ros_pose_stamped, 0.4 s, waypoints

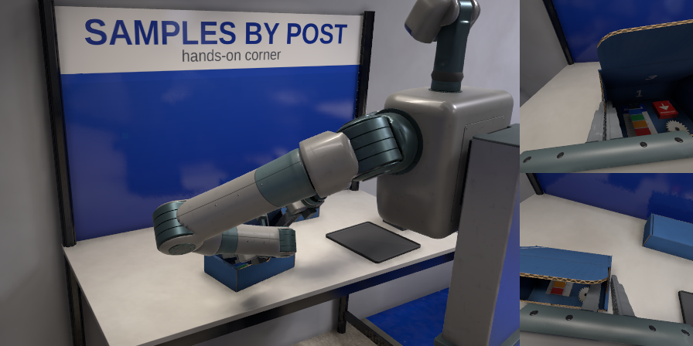R 581 -49 932, 64 0 -77, -1 -100 -1, 20. L 587 173 902, 88 1 -47, 2 -100 1, 2. Base. Camera -474 1025 1589, 70 -65 -30, -67 -74 3
right_pose: {position: {x: 0.5814, y: -0.0490, z: 0.9320}, orientation: {x: -0.939, y: 0.007, z: -0.343, w: 0.003}}
right_gripper: {position: 0.0200}
left_pose: {position: {x: 0.5868, y: 0.1734, z: 0.9020}, orientation: {x: 0.858, y: 0.010, z: 0.514, w: 0.001}}
left_gripper: {position: 0.0023}
base: {forward: 0.0000, left: 0.0000, turn_left: 0.000}

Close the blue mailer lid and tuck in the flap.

right_pose: {position: {x: 0.5652, y: -0.0519, z: 0.9598}, orientation: {x: -0.946, y: -0.010, z: -0.325, w: 0.001}}
right_gripper: {position: 0.0290}
left_pose: {position: {x: 0.5869, y: 0.1734, z: 0.9023}, orientation: {x: 0.856, y: 0.010, z: 0.517, w: 0.001}}
left_gripper: {position: 0.0035}
base: {forward: -0.0001, left: -0.0001, turn_left: 0.000}
